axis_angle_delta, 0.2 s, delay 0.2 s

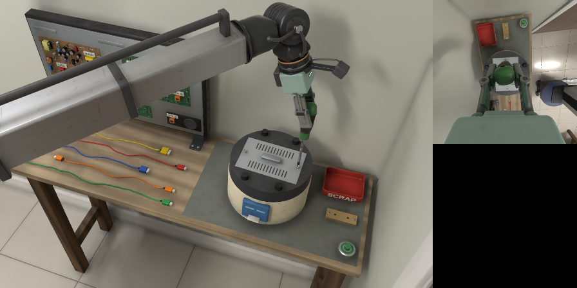R 711 -640 322, -1 -34 -94, -100 3 0, 32. Base. Camera -15 -709 986, 63 25 -73, 37 -93 0

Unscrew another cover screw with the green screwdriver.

position: 0.2 -0.1 0.1; rotation: 0.00 0.00 -1.00 61.7; gripper: 0.0
base: 0.0 0.0 0.0
